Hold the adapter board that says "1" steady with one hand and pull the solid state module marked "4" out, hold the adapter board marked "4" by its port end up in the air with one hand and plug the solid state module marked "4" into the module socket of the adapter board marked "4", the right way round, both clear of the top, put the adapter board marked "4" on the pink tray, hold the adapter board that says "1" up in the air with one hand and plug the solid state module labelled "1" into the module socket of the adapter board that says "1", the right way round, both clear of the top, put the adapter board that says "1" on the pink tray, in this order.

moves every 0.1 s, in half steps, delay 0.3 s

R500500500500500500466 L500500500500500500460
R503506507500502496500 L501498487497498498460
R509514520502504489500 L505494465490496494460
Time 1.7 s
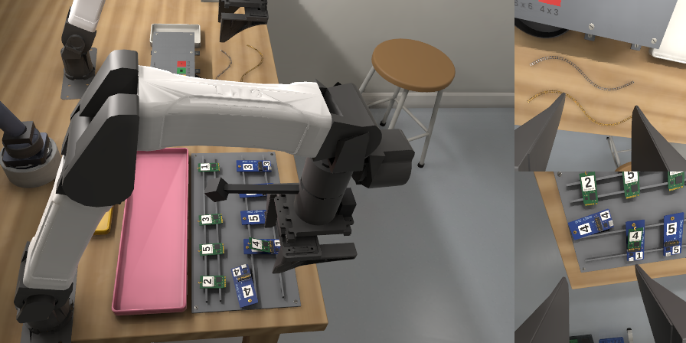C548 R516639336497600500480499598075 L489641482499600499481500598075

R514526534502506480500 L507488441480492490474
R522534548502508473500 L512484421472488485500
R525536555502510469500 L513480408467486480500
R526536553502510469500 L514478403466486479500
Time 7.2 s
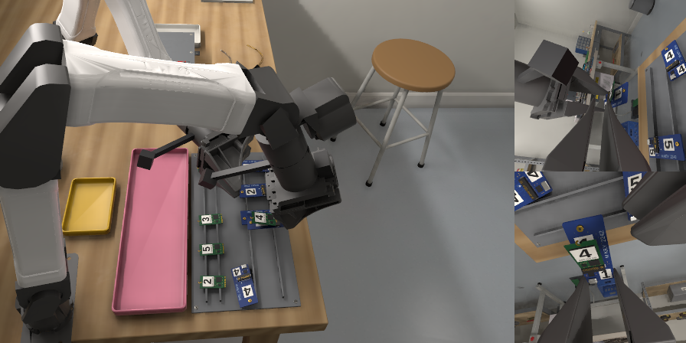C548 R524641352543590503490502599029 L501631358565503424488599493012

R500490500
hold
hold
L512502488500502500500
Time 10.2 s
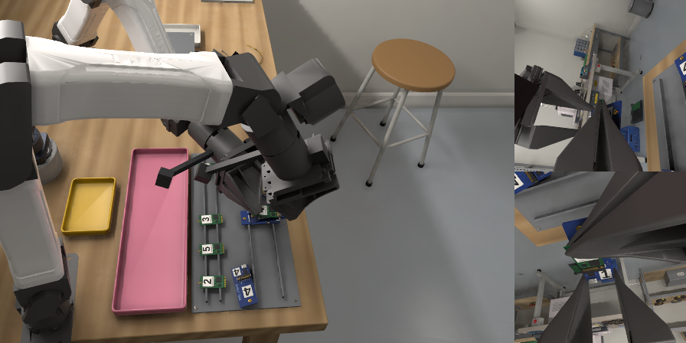C548 R525636351551586502491503600029 L508630349563502422487599493001

R572458516 L425492455497532498500
R544470508504504477500
R525482501503502488500 L486494496
hold
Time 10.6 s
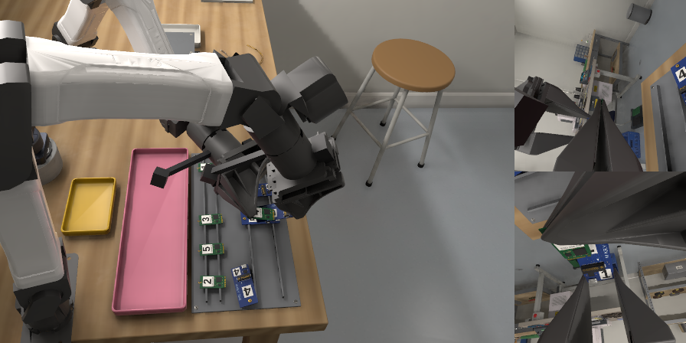C548 R529634352557582503492502600029 L504630346558502419488599493001

hold
R501506503500498504500 L501498522500498500500
R495518501499496513500 L502496543500492500500
R484534500497494524500 L506496567500486500500
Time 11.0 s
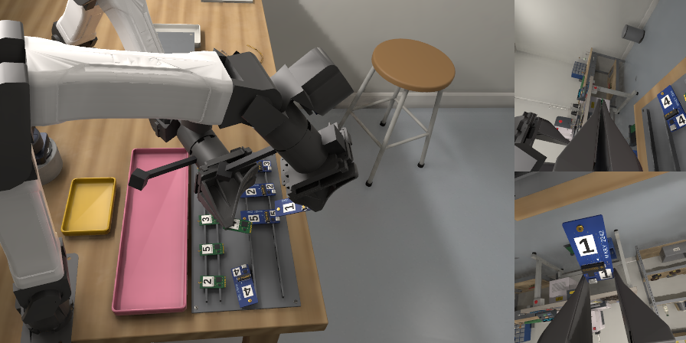C548 R534631353563577504493500600029 L498630343551501414487599493001

R475546499495494532500 L513492580499482497500
R472556497493492538500 L515486588499480497500
R471558494495492539500 L510484588499478497500
R474560493495492535500 L507484577498480499500
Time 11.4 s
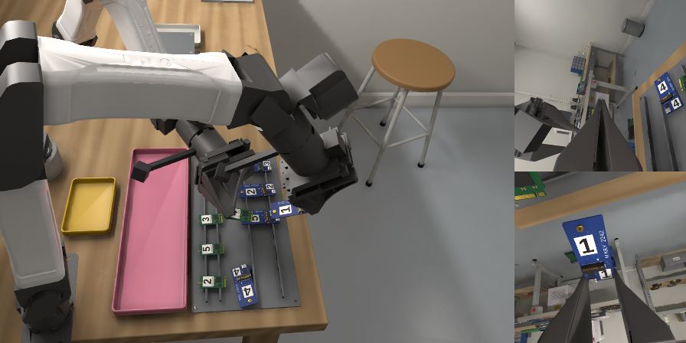C548 R532635353556582505491501600029 L499631350556502417487599494001

R479562497497494528500 L508488563498484499500
R487564499498496520500 L508492549500488500500
R494564499 L505494538501492498500
R496556500 L503492523
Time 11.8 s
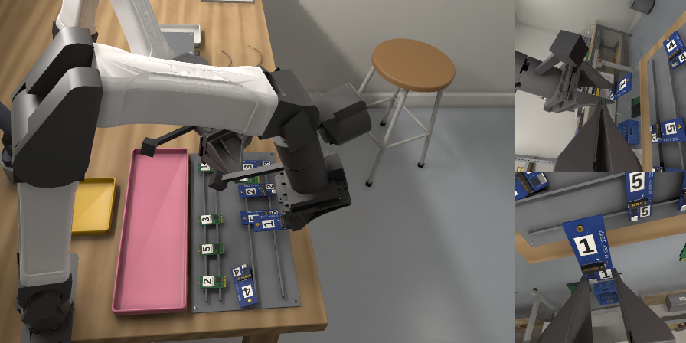C548 R526648352531595503485502599029 L502629368568502427488599492001

R497546501
R498528499 L500492504498498499500
R498514499
hold
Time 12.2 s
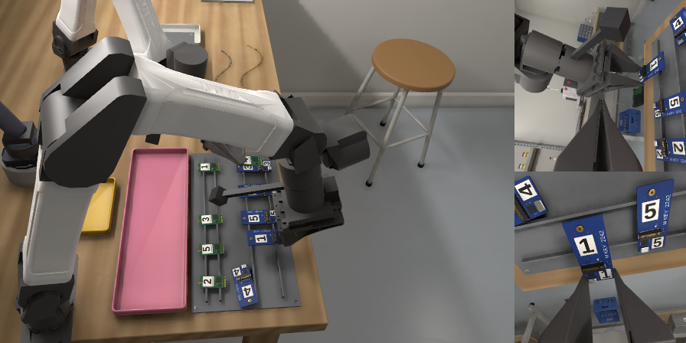C548 R525658352526596503483502599029 L503629374571503429488599492001

hold
R497514498
R497522498502502501500
R496524500
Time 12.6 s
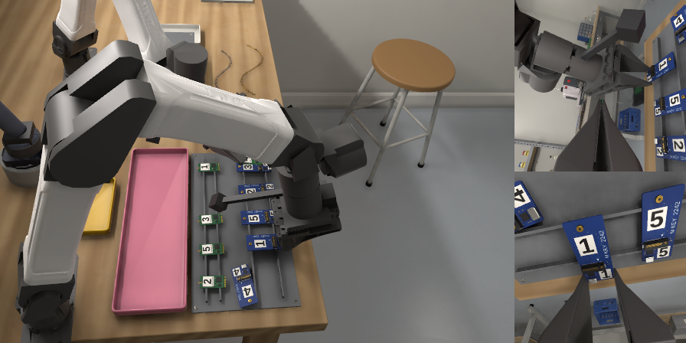C548 R525661352526596503483502599029 L503629374571503430488599492001

R497522501
hold
hold
R498508499501502503510
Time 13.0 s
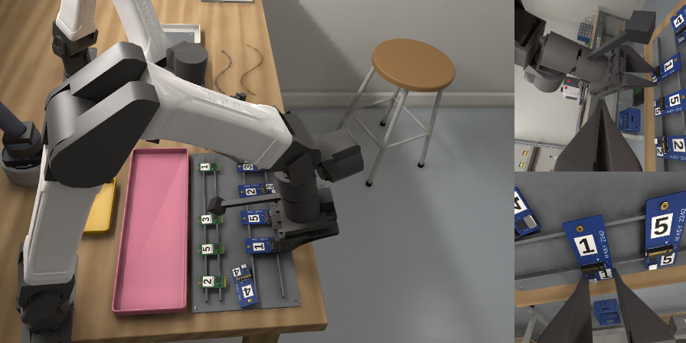C548 R524663352526596503484501599029 L503629374571503430488599492001

hold
hold
hold
R500504500
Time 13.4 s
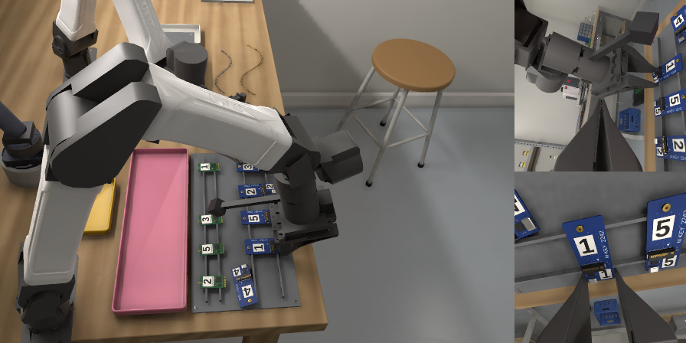C548 R524664352526597503484501599039 L503629374571503430488599492001

R500486500
R499462502500500500500
R500442500501496498500
R499432497502492497493
R497446498500480496500
R493468491499470495500
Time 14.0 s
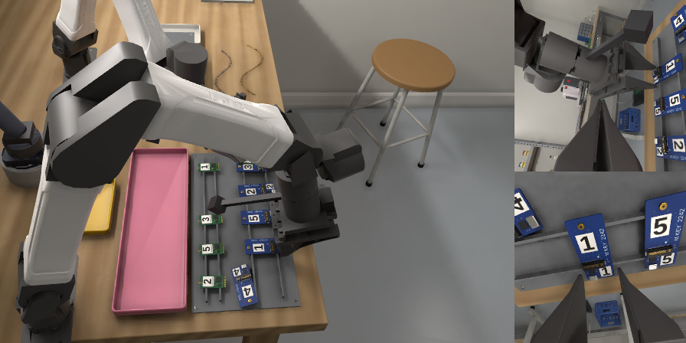C548 R524661352525597502484502599039 L503629374571503430488599492001

R487486490498462496500
R484492488498460496500
R484496488498460496500
R486496489498460496500
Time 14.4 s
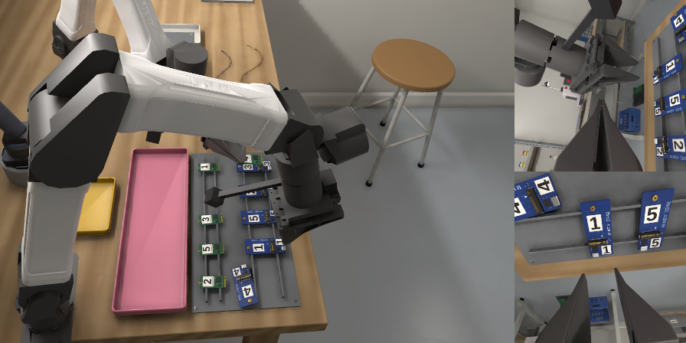C548 R523652351527596506469503595032 L503629374571503430488599492001

R488496488498460496500
R488496488498460496500
R487496487499458495500
R485496486499460495500
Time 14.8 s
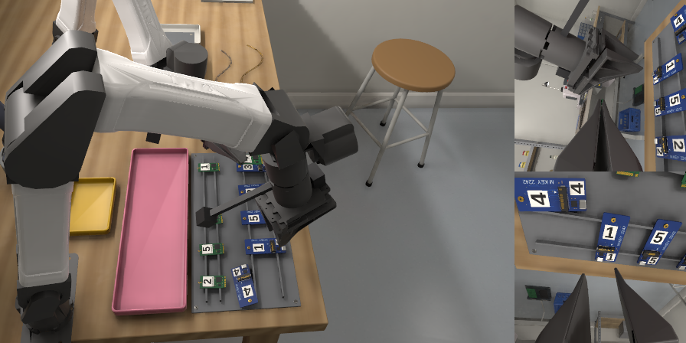C548 R520651349527596510447505585032 L503629374571503430488599492001

R485496486498460496500
R487498487498460496500
R486498489498460496500
R484498488498460496500
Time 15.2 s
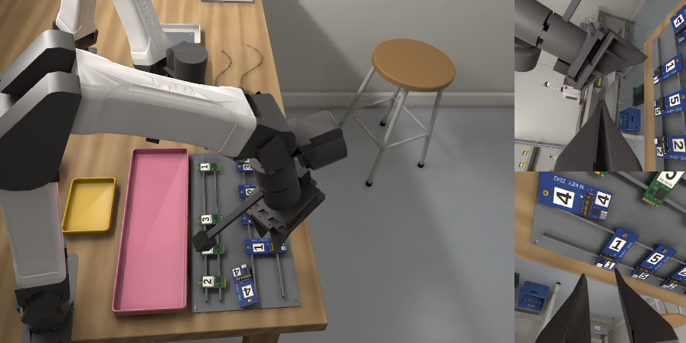C548 R518651346525595516426509566032 L503629374571503430488599492001

R484496488498458496500
R484496488498458496500
R482496487498458496500
R482498487497460498500
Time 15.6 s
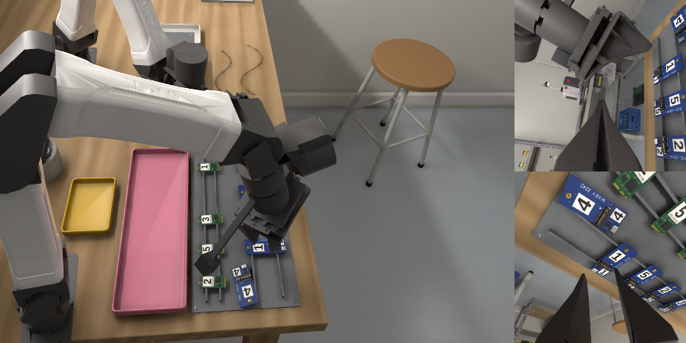C548 R515651344522595521409512540032 L503629374571503430488599492001

R482500487497460498500
R482500487498460496500
R480498486498460496500
R482498487497460498500
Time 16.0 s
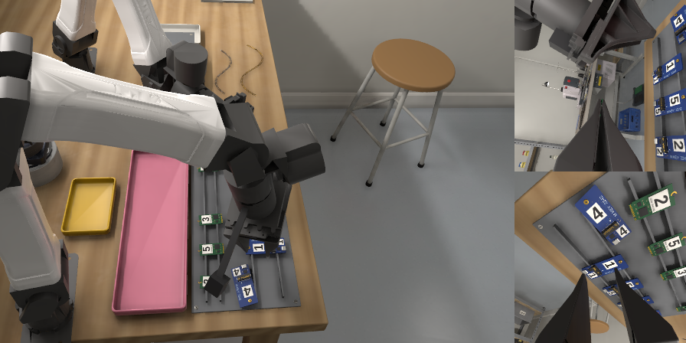C548 R512650341519595524402515516032 L503629374571503430488599492001

R485498491497462498500
R485504491497466498500
R486520492498476499500
R490536494500486500500
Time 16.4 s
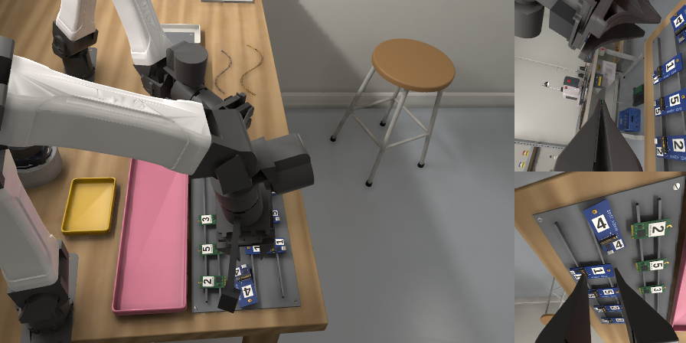C548 R509650339513596526403518485032 L503629374571503430488599492001

R495540497
R500536500500498500500
R501524503
hold
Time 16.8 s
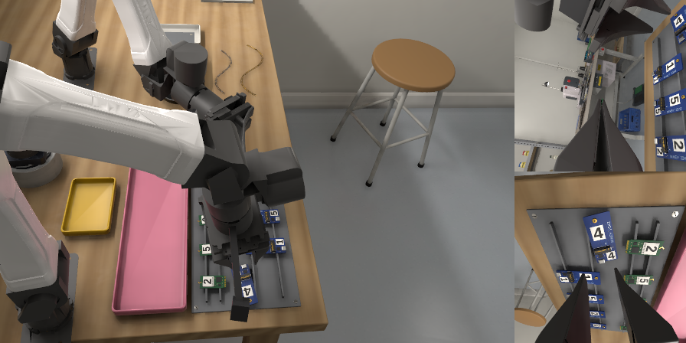C548 R507654337510596527406518471032 L503629374571503430488599492001

R498506499
hold
R499506502
R501514503499500502500
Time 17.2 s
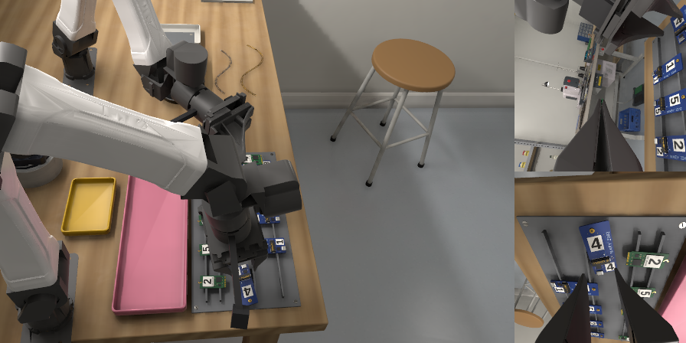C548 R507658337510596527406518470032 L503629374571503430488599492001

R501522503497500501500
R499522502
R499518502
R500516500
R499514497
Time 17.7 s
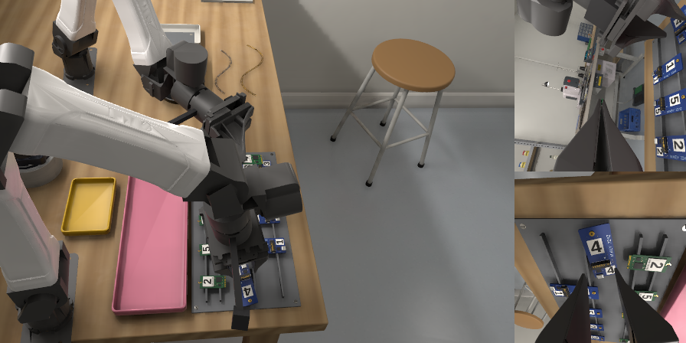C548 R508660338510596526406518470032 L502629374571503430488599492001

R499510497
hold
hold
hold
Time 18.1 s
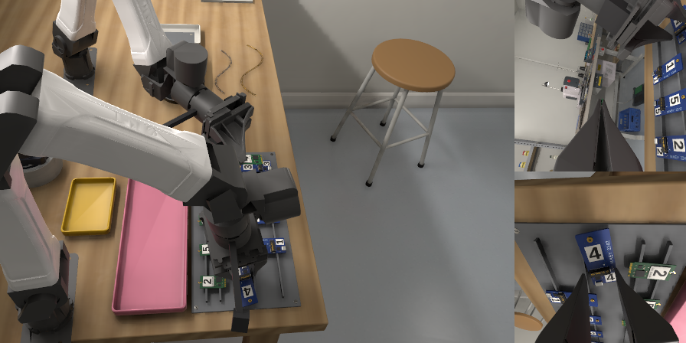C548 R508663338510596526406518470032 L502629374571503430488599492001

R499504497499500502493
hold
hold
hold
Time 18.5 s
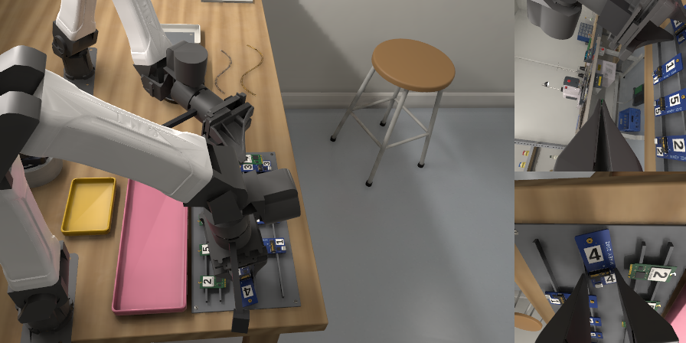C548 R508663338510596526406518470032 L502629374571503430488599492001

R498504499500500500475
hold
R498506496499500502500
hold
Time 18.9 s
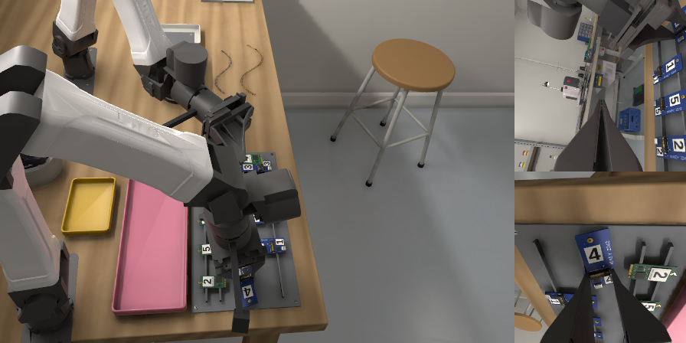C548 R508663338510596526406518470025 L502629374571503430488599492001

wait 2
R498482499
R500462500500506500500
R511458497503526499500
R518468497503546502500
R522480499506562506500
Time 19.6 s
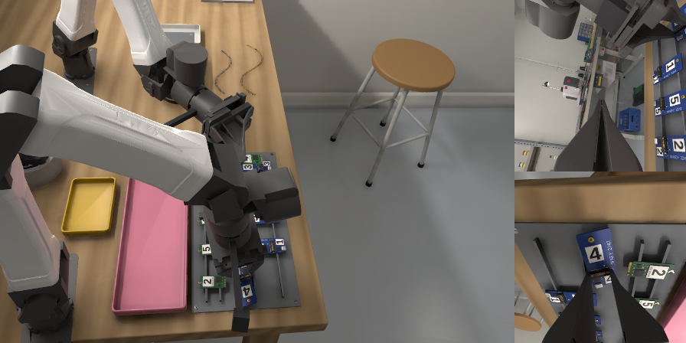C548 R507661338509596526406517470022 L502629374571503430488599492001

R524490496507572509500
R524498498507576509500
R526500495505576508500
R527498493505576508500
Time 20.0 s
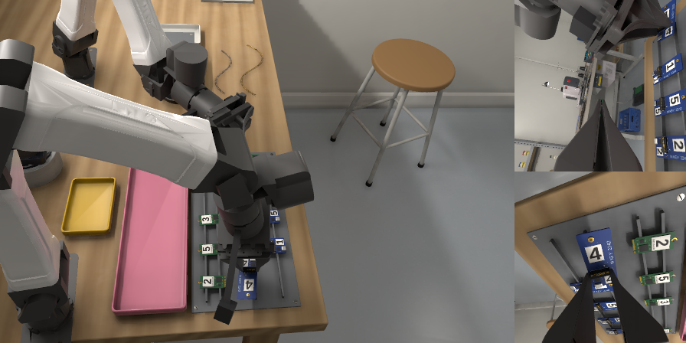C548 R511656337516596525401515504022 L502629374571503430488599492001

R528498496507576509500
R528498496507576509500
R526500495507576509500
R522500495507574509500
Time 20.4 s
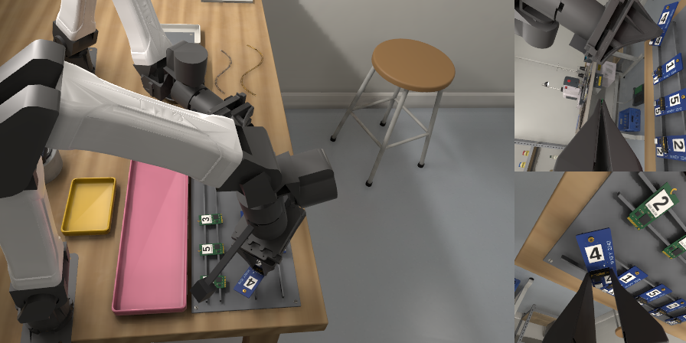C548 R515656336521596519416508554022 L502629374571503430488599492001

R520500494504572509500
R519502495504564509500
R516508496503552507500
R509518496502534504500
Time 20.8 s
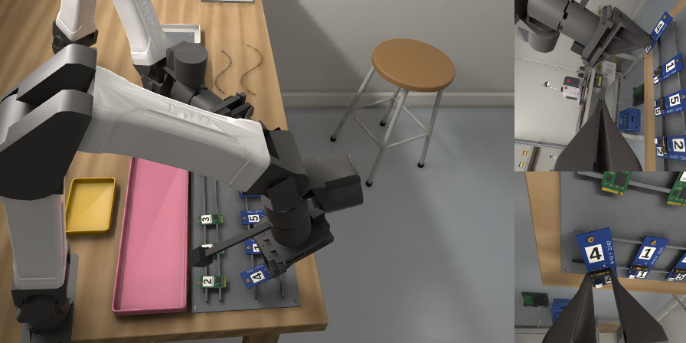C548 R520655336523597512453500589022 L503629374571503430488599492001

R504526498
R504522498
hold
hold
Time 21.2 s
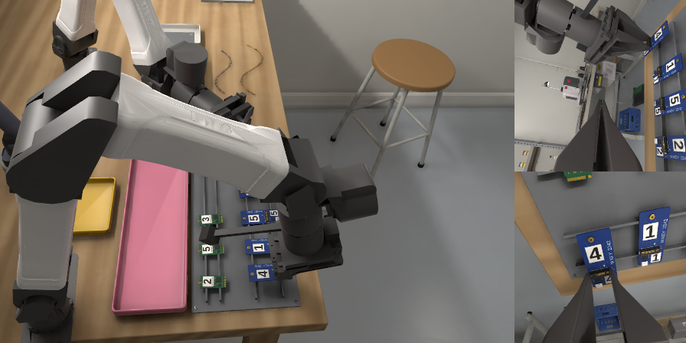C548 R522658336522597507482497598022 L503629374571503430488599492001

hold
R499512495
R499518495499500502500
R500518496
R500514496
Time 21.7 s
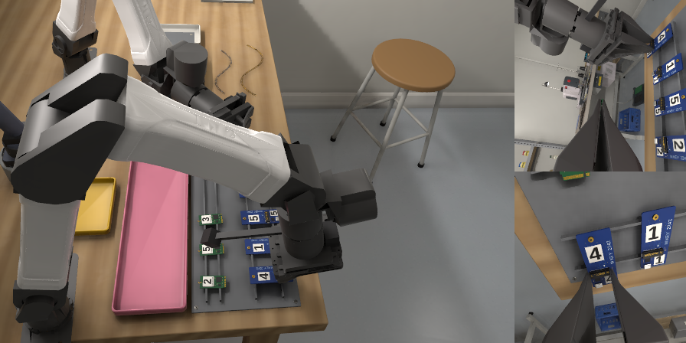C548 R522660336523597507483497598022 L502629374571503430488599492001

R500514496
R499514497
R499512497
hold
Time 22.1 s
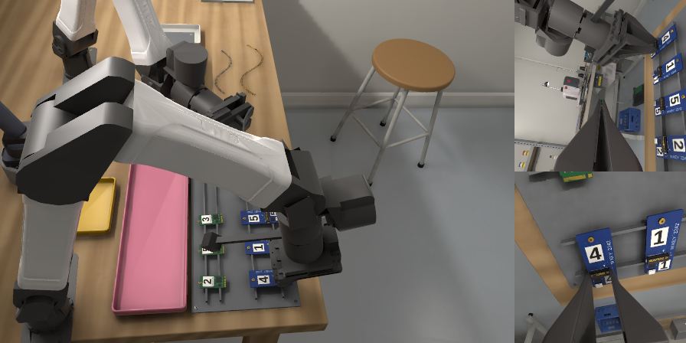C548 R522662335522597507483497598022 L502629374571503430488599492001

hold
R499510497500500500510
R499510497500500500506
hold
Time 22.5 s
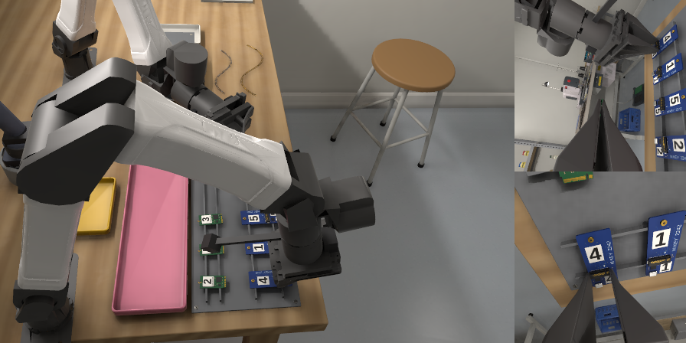C548 R522662335522597507483497598022 L502629374571503430488599492001

hold
hold
R500502496
R504494498498500499500
